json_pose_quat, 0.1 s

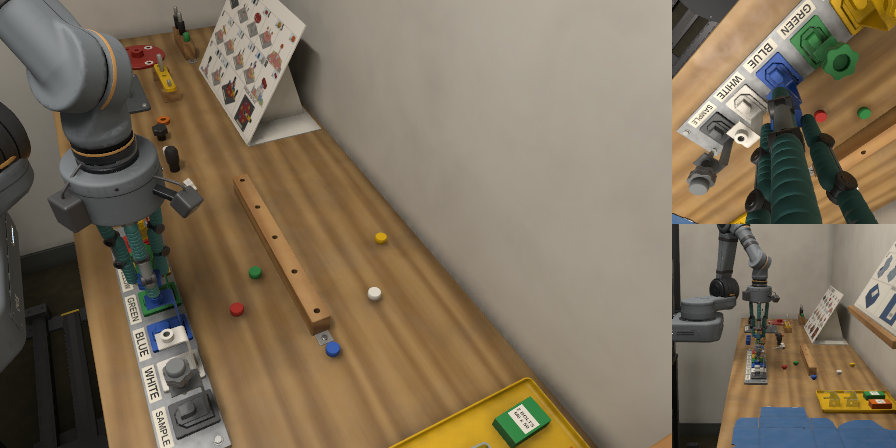R 312 -33 150, 0 0 -100, 2 100 0, 31. Base. Camera 318 -529 672, 36 63 -69, 89 -46 4
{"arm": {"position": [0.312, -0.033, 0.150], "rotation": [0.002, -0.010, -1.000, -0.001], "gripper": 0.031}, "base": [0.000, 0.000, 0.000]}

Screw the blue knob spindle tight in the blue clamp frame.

{"arm": {"position": [0.312, -0.035, 0.150], "rotation": [0.001, -0.252, -0.968, -0.001], "gripper": 0.025}}
